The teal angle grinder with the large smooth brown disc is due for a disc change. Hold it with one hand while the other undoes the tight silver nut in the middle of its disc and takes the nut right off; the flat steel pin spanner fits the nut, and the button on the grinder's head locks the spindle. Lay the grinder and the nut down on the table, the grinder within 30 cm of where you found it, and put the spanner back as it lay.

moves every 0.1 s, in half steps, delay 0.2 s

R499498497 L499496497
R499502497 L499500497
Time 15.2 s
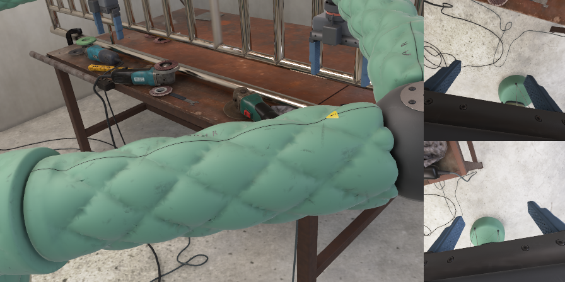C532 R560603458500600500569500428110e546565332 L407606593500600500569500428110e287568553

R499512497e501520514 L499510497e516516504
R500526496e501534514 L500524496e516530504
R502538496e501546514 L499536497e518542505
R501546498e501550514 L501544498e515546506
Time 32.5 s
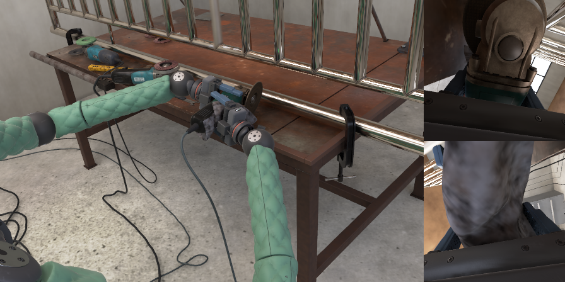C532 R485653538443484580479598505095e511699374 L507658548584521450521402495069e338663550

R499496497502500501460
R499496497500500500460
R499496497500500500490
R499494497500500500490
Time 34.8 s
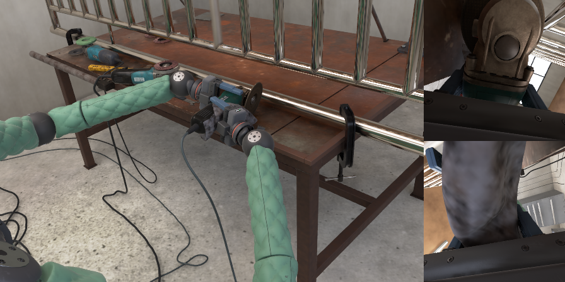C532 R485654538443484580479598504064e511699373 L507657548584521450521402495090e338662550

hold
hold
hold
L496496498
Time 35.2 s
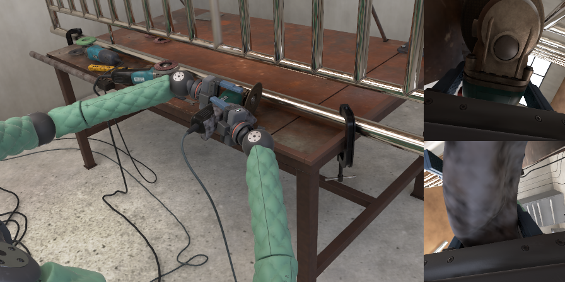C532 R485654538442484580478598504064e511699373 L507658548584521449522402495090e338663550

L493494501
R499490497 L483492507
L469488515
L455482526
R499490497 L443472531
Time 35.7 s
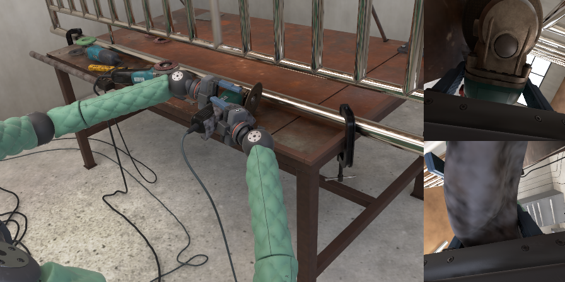C532 R485654538442484580478598504064e511699374 L505657549584521450522402495090e335662550

L437460534e460484506
L433448537e457474509
R499492497502500496500 L434446540504502500460
R498496499501500494500 L439454538509508500460
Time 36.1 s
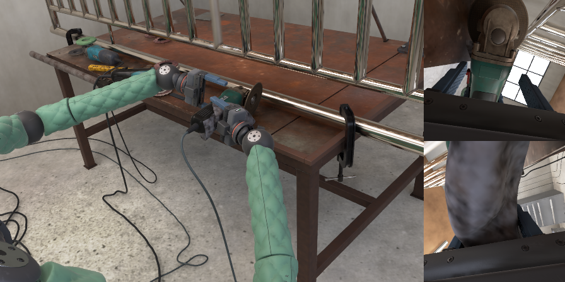C532 R485654538442484580478598503064e511699373 L492651557584521450522402495090e324658552

R496500500496498486500 L452468536513514500460
R492506503491498479500 L463484532520520501470
R489510503489496474500e540442510 L471492530524524501500
R487514502486496470500 L472494531526526502500
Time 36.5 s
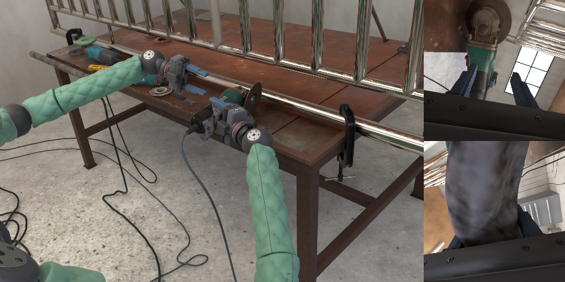C532 R484655539441491580484599500064e515693373 L480644565580525446521403486050e320653553

R490514502484494471500 L472498531526528502500
R490514502484494471500 L471496530528528503500e541472508
R490514502484494471500 L470498532528526503500e541472508
R488514501485494472500 L472496532528526503500e544472507
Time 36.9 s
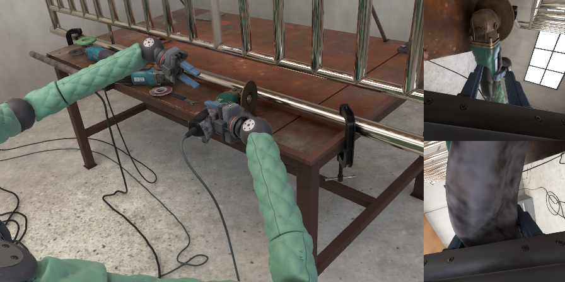C532 R482660540438513577506599488064e525678375 L474644573568537437517408464040e325648555

R494512499485494472500 L472500531526526502500e546476506
R497508496487492473500 L471498534526526502500e545474505
R503502495489488474500 L471500534528526503500e543472505
R506500489492484473500 L472498532528526503500
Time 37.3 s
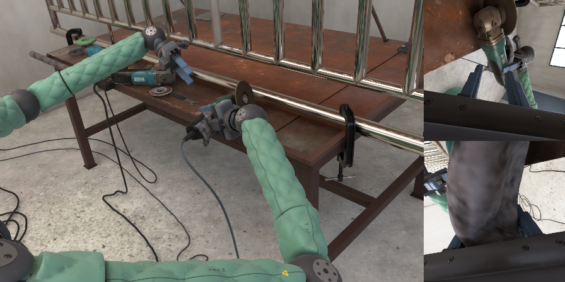C532 R480665541440537571529593476064e531663378 L468644580554551433509418444040e330642557

R509494487494482472500 L472496532526526502500
R510496485495480470500 L471496534526528502500
R509496487493482471500 L472496535528526503500
R511496488493482471500 L471498537528526503500
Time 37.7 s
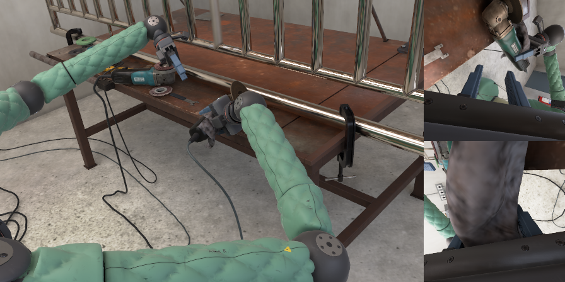C532 R482666539441554561548583472064e533655382 L462645589540565435498430428040e335635558

R512498486491480470500 L471498537528526503500
R515498485491482470500 L472498535526526502500
R516498486491482470500e498454529 L471496537527526501500e529472502
R516498486491482470500 L471498537529526502500e524470501
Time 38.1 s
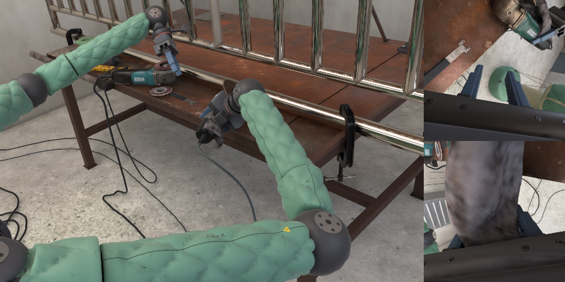C532 R484668537446569548568570476064e533646387 L455645597526578443483446418040e339629558

R518498487491484470500 L477500535528526503500
R522498489492482473500 L483506527526526502500
R527498492495480475500 L491514520526526502500
R530498495498478474500 L498520517528526503500
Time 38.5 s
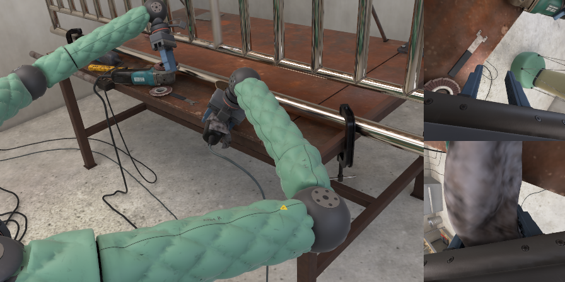C532 R487668535456582537584552484064e534637391 L450646606515588456467462414040e340624559

R530498498500480475500 L503524511528526503500
R532498499501480476500 L503526511527526501500
R532496499501478476500 L503528511527526501500
R531494501501478476500 L504526509526526502500
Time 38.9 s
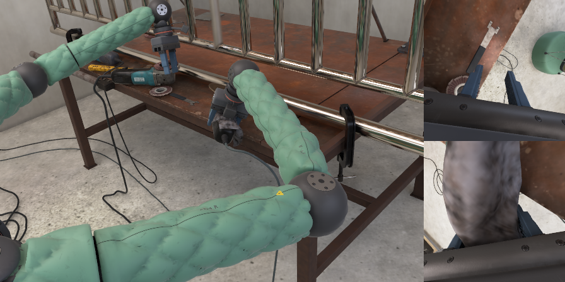C532 R493669535465589530593537500064e533631394 L450651610506596472450479416040e340623559

R531494501504478475500e492478523 L504524509526526502500
R531496501504478475500e493480517 L504522509524524501500
R531494501504478475500e492484519 L505518507521520502500
R531494501501478476500e492484516 L504512505515514501500
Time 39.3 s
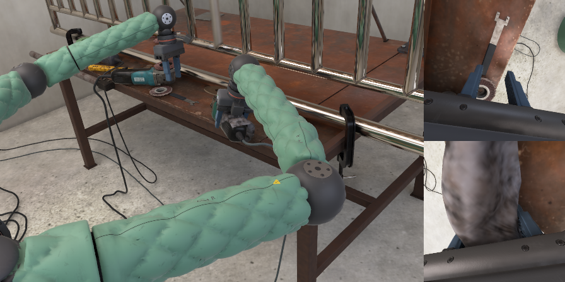C532 R499670535476594525596520518064e533626396 L450658612501600490434493425040e339623559

R532494499503478477500e493484517 L502504501509508500500
R532494499503478477500
R528494499501482480500
R521490500501488485500
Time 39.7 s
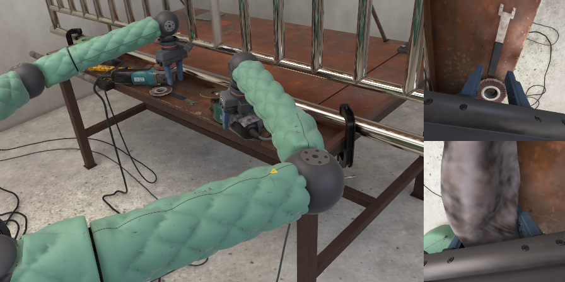C532 R505670536487596524593504536064e532622398 L451661614500600500428500431040e338624559

R514490499503494490500
hold
R505492496 L499496497
hold
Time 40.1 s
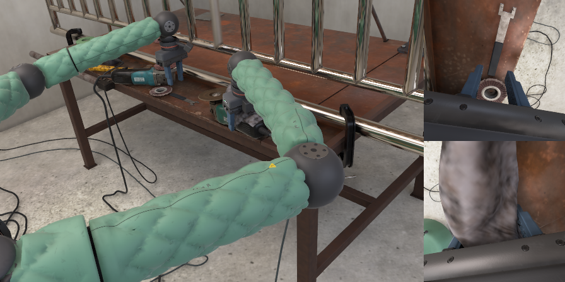C532 R508670537493597524590495544064e532621398 L451661614500600500428500431040e338624559

hold
hold
hold
hold
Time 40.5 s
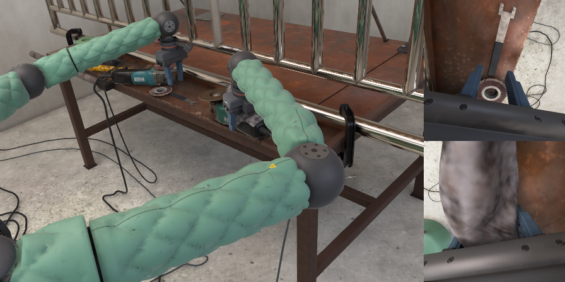C532 R508670537493597524590495544064e532621398 L451661614500600500428500431040e338624559

hold
hold
hold
hold
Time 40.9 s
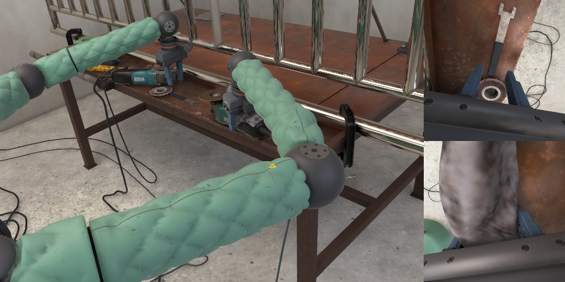C532 R508670537493597524590495544064e532621398 L451661614500600500428500431040e338624559

hold
L499506497
L498518499
L496534500
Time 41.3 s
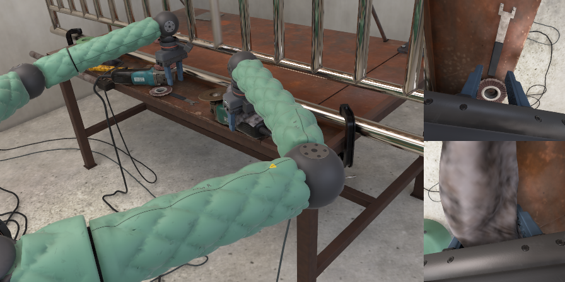C532 R508670537493597524590495544064e532621398 L451661614500600500428500431040e338624559

L495542502e511518497
L496542500
L497534501
L499526497
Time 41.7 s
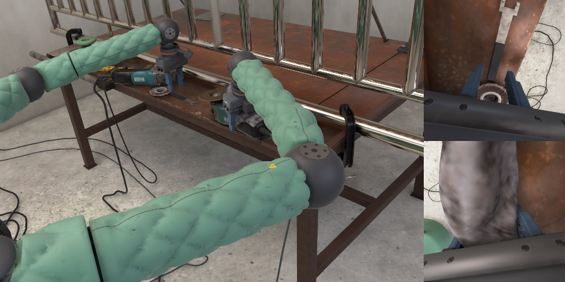C532 R508670537493597524590495544064e532620398 L450670615500600500428500431040e336627559

L499516497
L499506497
hold
L499496497500502500460
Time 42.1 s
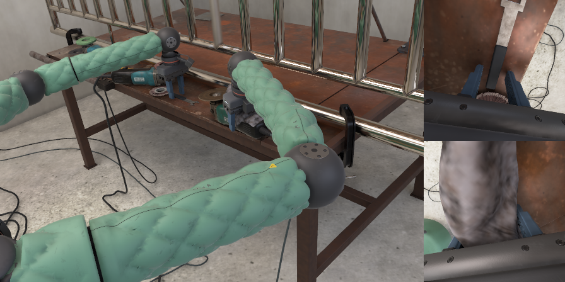C532 R508670537493597524590495544064e532620398 L450676615500600500428500431040e336629558

hold
hold
hold
hold
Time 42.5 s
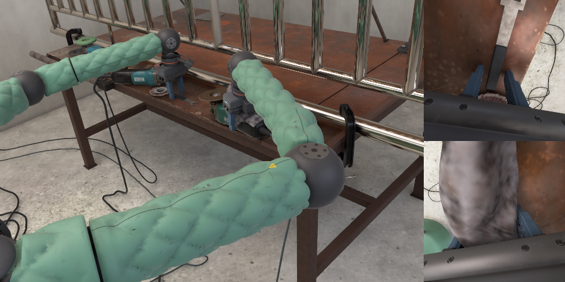C532 R508670537494597524590495544064e532620398 L450676615500600500427500431019e336629558

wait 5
L499490497
L500484496500498500500
L500478496500494500500
L499476493500488500500
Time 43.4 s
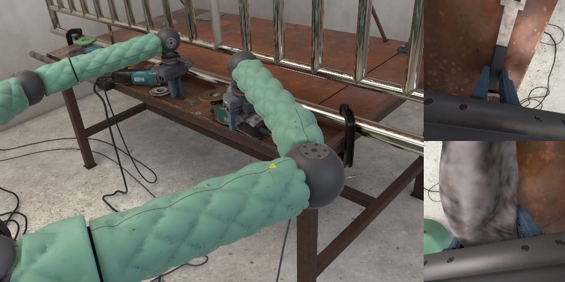C532 R508670537493597524590495544064e532620398 L450675615500600500428499431018e336629558

L498480487501478498500
L496486482501470498500
L494494481500466500500
L496496482499462502500
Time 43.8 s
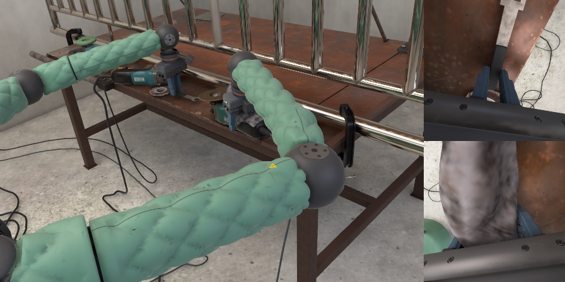C532 R508670537494597524590495544064e532620398 L450672613500600500439500421018e335628559

L497496480500462500500
L497496480500464500500e505504498
L494494481500464500500
L494492481500462500500
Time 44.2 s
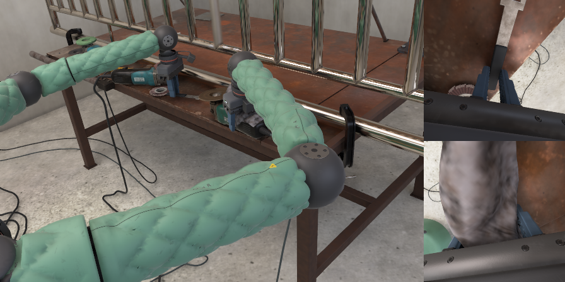C532 R508670537493597524590495544064e532621398 L449672609500600500464500407018e332629559

L494496481500462500500
L495496479500462500500
L497496480500464500500
L497494480500464500500
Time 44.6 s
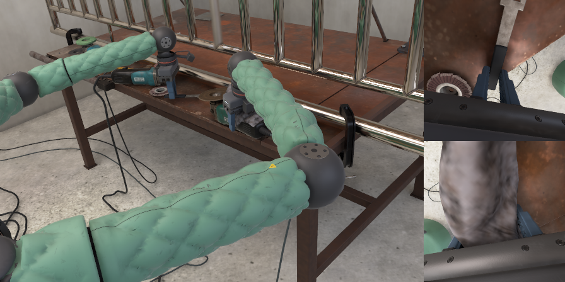C532 R508670537494597524590495544064e532621398 L448672605500600500492500400018e330630559

L496494482500464500500
L494496481500462500500
L495496479500462500500
L494496481500462500500e507506499
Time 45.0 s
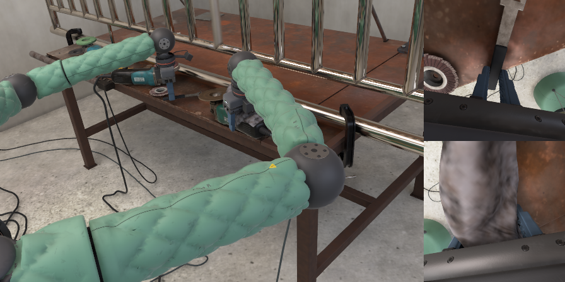C532 R508670537494597524590495544064e532621398 L447672602500600500520500402018e328632558

L494494481500462500500
L496494482500462500500
L497496480500464500500
L497496480500464500500
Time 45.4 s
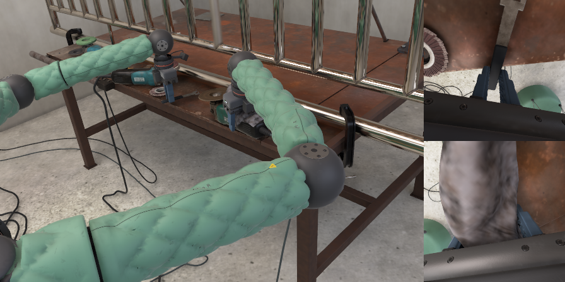C532 R508670537494597524590495544064e532621398 L446672598500600500547500412018e326632558

L496500482500468500500
L496504486500476500500
L497510492500486500500
L500512496500494500500
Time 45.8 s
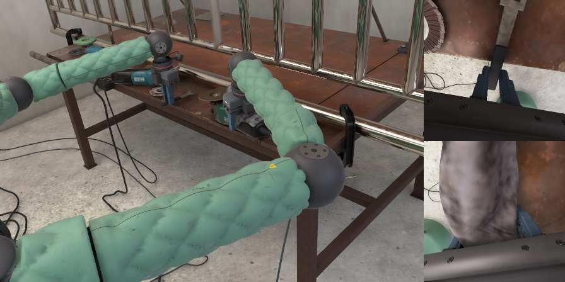C532 R508670537494597524590495544064e532621398 L445673595500600500567500426018e325634558

L500508496
L500502496501500498522
L499498497
hold
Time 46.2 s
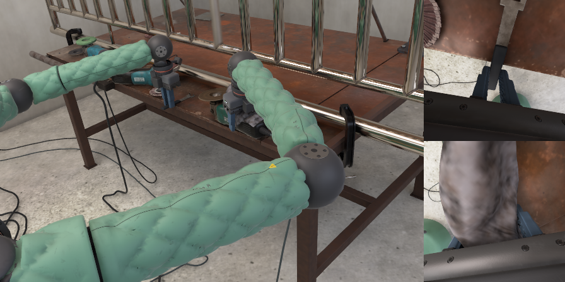C532 R508670537493597524590495544064e532621398 L445676595500600500569500428026e324635558

hold
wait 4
L499496497504500497500
L499496497508500493500
L499494497515498485500
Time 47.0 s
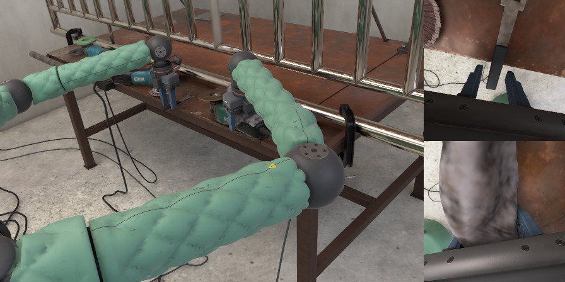C532 R508670537494597524590495544064e532621398 L445676595500600500569500427040e324635558

L497494496520498479500e463506496
L498494495525500475500
L500490496526500473500
L500492496525500475500
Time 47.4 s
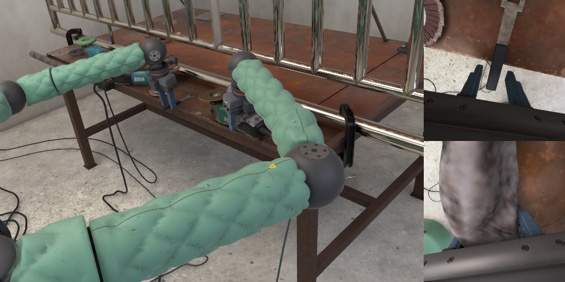C532 R508670537494597524590495544064e532620398 L445676595513598513569500428040e313635557

L498492495526500473500
L499492497526500473500
L499494497525500475500
L503496499526502473500
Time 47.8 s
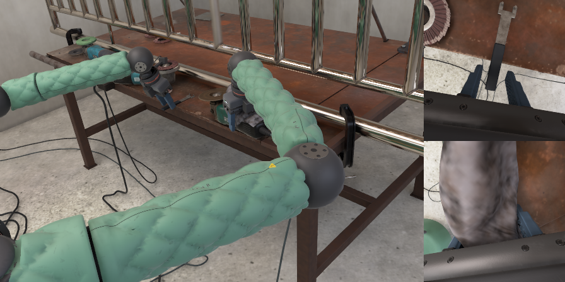C532 R508670536493597524590495544064e532620398 L444675594531590531570500428040e302637555

L502496501526502473500
L503496499526500473500e472516490
L503496499526500473500
L503496499526500473500
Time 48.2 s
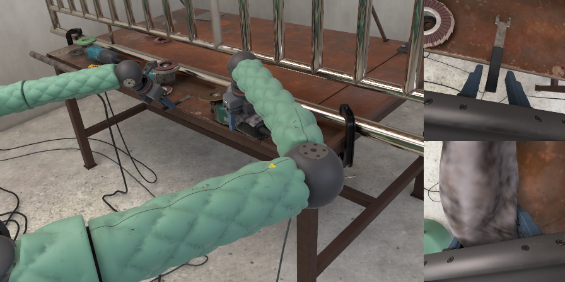C532 R508670536494597524590495544064e532621398 L445674594548574546569500428040e292640552

L500496500526500473500
L501496498526500473500
L501496498526500473500
L500496500525500475500
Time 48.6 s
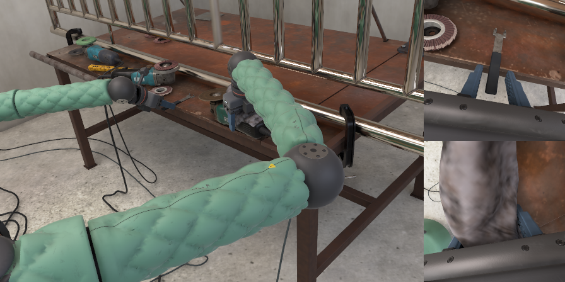C532 R508670536494597524590495544064e532621398 L445674595561553559569500428040e285645549

L501496498526500473500e491540486
L501494498527500474500
L499494497527500474500
L499494497526500473500
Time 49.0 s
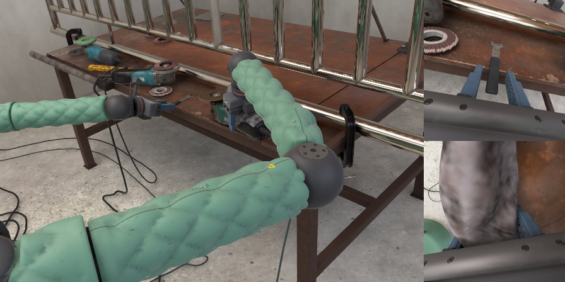C532 R508670536494597524590495544064e532621398 L446674595569528566569500428040e282652546

L498494499526500473500
L501494498526500473500
L501494498527500474500e518576474
L502492501528498472500
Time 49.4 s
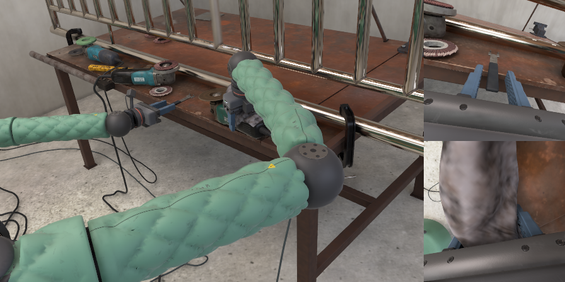C532 R508670536494597524590495544064e532621398 L446674595572501569569500428040e281665540

L502492501527498471500
L500494500526500473500e533572472
L500492500525500475500
L502492496523500478500
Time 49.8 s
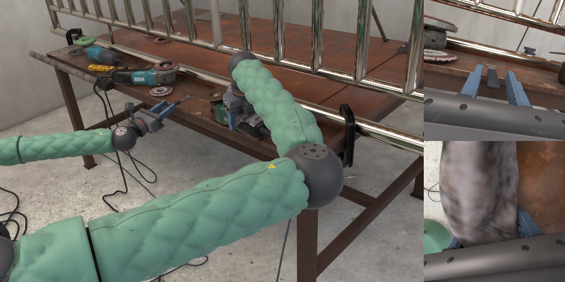C532 R508670536493597524589495544064e532621398 L446673595570474567569500428040e284679534

L500494496518500483500
L499494497510500489500
L499494497505500496500
hold
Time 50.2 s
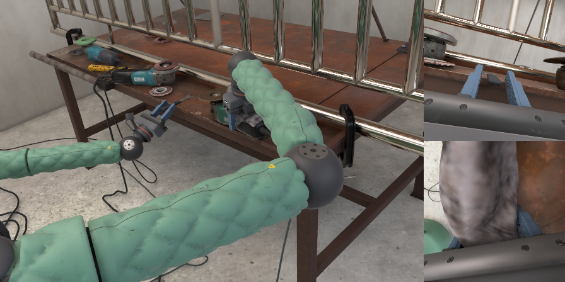C532 R508670536493597524589495544064e532621398 L446673595565455561569500427040e288686532

hold
L501496498500498500460
hold
hold
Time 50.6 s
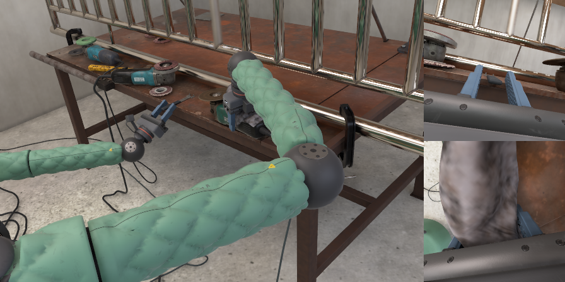C532 R508670536494597524589495544064e532621398 L446673595564453561569500428040e289686532

hold
hold
hold
hold
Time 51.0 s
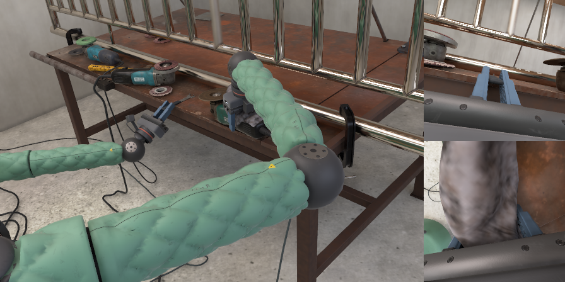C532 R508670536494597524589495544064e532621398 L446673595564453561570500428018e289687532

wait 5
L498494499
hold
hold
L499496497
hold
L499494497
L497490496
L497482494
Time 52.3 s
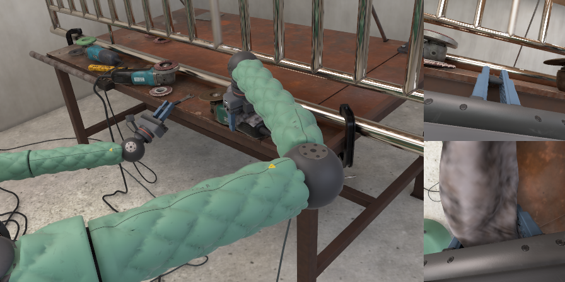C532 R508670536494597524589495544064e532621398 L446673596564453561570500428018e288686532

L495474493
L493468492
L493472492e502492505
L495478493504500502500
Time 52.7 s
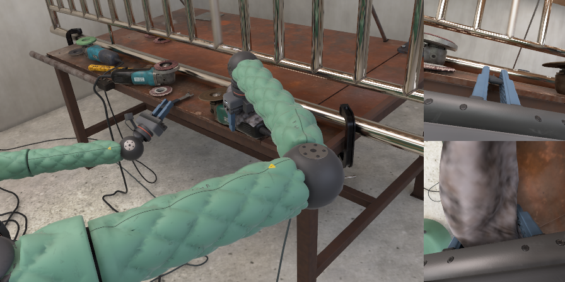C532 R508670536494597524589495544064e532621398 L445669595564454561570500428018e287685532

L497486496514492512500
L499492497528480524500
L501496498543468539500
L502496496555458554500e510486512
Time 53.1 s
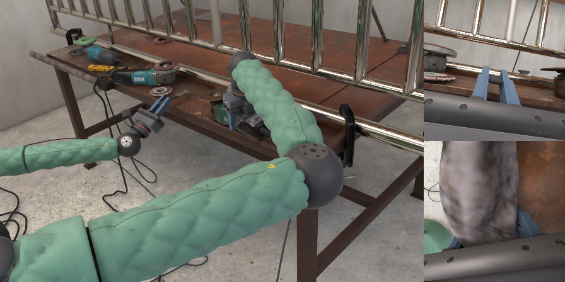C532 R508670536494597524589495544064e532621398 L444666594564453561572510432018e286683533

L499494497561454560500
L499494497563454560500
L499496497563454560500e510486512
L499496497563454560500
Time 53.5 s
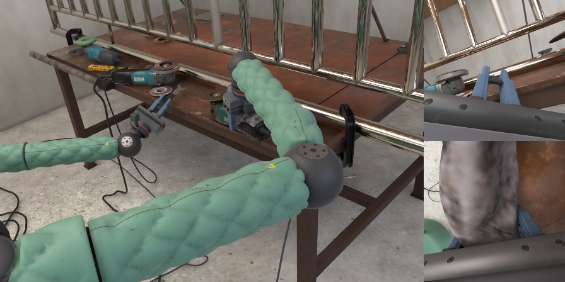C532 R508670536494597524589495544064e532621398 L444666594564453561573561471018e286679535

L501494498563454560500
L502496496561456560500
L499494497562456558500e510486512
L499494497564454559500
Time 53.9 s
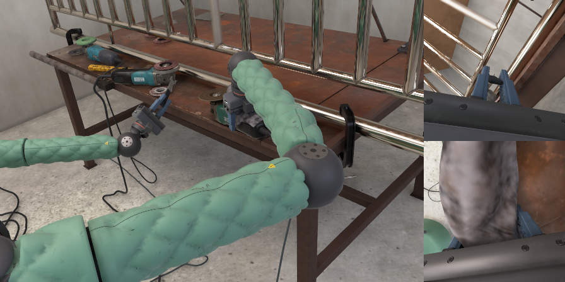C532 R508670536494597524589495544064e532621398 L444666594564453561538588527018e286675538

L499496497563454560500
L499496497563454560500
L499494497562454558500e511486510
L501494498562454558500
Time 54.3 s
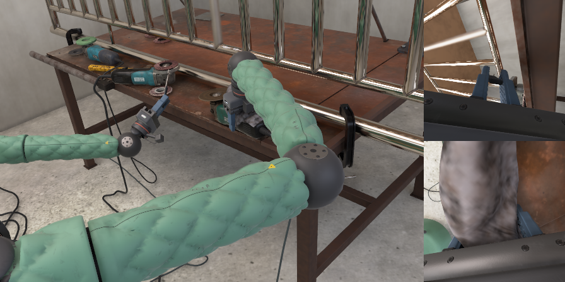C532 R508670536493597524589495544064e532621398 L444666594564453561483569570018e286671540

L501494498550464547500
L501496498536474535500
L503492495516488522500
L508488489499500515500
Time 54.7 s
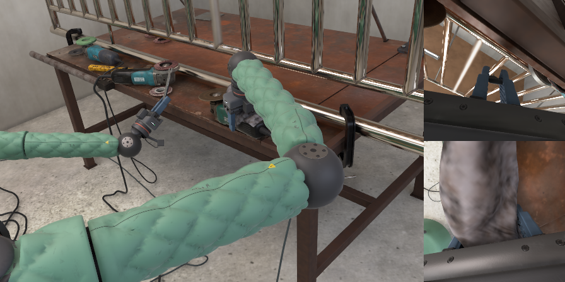C532 R508670536494597524589495544064e532621398 L444666594564453561442522578018e286668541

L517482480490506519500
L525478475485510524500
L528476469482512526500
L528476469480512530500
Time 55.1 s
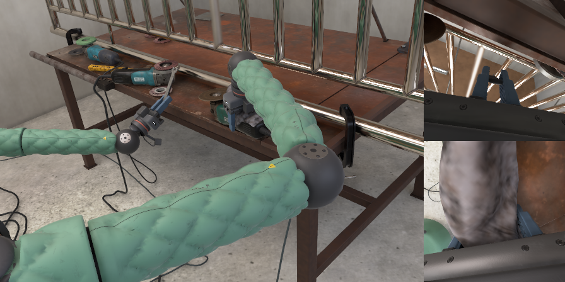C532 R508670536494597524589495544064e532621398 L447664591570464562439514578018e284663543

L528474468481512531500e508444523
L527474467481512531500
L527474467480512530500
L527476467480514530500
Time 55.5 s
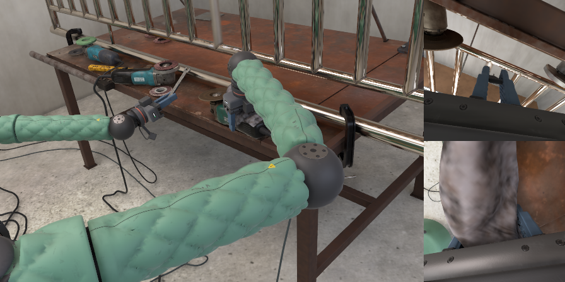C532 R508670536494597524589495544064e532621398 L453660585580489558443512581018e284650547

L524476467481512531500
L525474466480512530500
L525476466480512530500
L523476465480512530500
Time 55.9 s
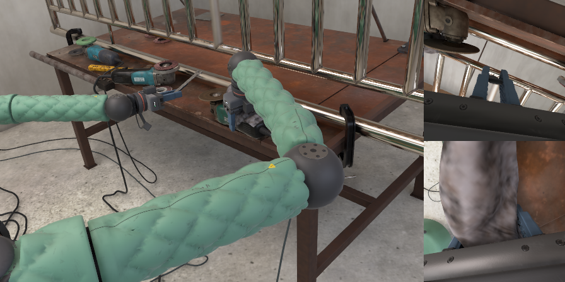C532 R508670536494597524589495544064e532621398 L459656578585516550448512584018e287635551

L522476467481512531500
L520476467482510529500
L513482475487508520500
L509488482491506513500
